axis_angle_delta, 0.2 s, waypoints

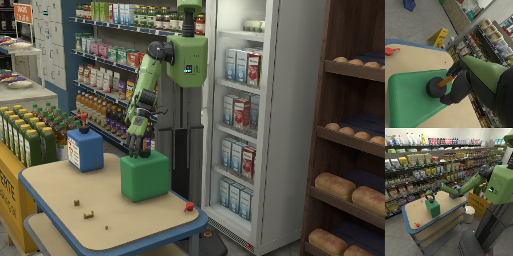R 569 -349 201, -5 -13 -99, 89 -46 1, 57, tips 15 12 125, 24 82 126, 6 85 125, -10 40 66. Base. Camera 2187 -602 801, -92 27 -29, 28 96 2

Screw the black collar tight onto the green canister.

position: -0.2 2.7 -0.1; rotation: -0.24 0.20 0.95 10.7; gripper: 5.9; thumb: 0.0 -0.2 0.0; index: 0.0 0.1 0.0; middle: 0.0 -0.2 0.0; ring: 0.0 0.0 0.1
base: 0.0 0.0 0.0
